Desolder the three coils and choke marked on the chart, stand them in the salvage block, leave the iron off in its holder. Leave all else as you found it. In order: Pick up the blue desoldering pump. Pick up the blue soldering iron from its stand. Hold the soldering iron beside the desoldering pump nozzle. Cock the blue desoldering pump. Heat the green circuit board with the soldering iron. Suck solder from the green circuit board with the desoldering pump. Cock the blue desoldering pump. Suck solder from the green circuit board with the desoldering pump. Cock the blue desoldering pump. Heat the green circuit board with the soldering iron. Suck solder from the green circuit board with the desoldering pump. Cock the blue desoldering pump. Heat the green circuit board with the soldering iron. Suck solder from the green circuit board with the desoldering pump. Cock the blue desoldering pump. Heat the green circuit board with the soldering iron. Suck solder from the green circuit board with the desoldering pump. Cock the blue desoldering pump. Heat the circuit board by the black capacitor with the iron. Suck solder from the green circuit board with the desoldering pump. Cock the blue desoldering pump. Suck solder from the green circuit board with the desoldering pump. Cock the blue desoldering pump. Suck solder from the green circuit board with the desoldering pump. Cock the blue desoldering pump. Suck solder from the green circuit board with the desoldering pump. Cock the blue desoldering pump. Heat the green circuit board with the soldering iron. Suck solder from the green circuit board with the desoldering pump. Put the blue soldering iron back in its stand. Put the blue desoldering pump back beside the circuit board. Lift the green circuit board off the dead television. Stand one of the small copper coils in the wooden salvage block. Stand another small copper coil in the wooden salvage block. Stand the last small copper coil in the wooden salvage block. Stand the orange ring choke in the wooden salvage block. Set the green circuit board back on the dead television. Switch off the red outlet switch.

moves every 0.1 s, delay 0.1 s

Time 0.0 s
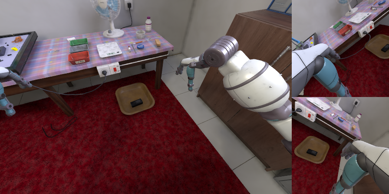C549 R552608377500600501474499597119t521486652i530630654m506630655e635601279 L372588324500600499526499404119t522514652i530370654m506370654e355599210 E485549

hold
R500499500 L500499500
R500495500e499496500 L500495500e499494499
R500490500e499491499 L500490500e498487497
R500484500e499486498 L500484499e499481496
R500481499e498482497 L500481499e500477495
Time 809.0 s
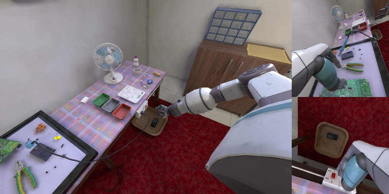C546 R521702412432526568518597482000t530555600i526559653m508554593e614576345 L337617243500600500495500400025t522474653i522410655m508446593e371541113 E460546

hold
hold
hold
hold
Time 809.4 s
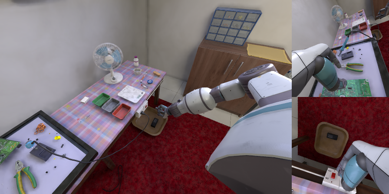C546 R521702412432526568518597482000t530555600i526559653m508554593e614576345 L337617243500600500495500400025t522474653i522410655m508446593e371541113 E460546

hold
hold
hold
hold
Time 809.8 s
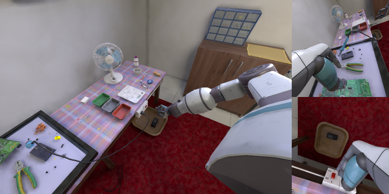C546 R521702412432526568518597482000t530555600i526559653m508554593e614576345 L337617243500600500495500400025t522474653i522410655m508446593e371541113 E460546

done
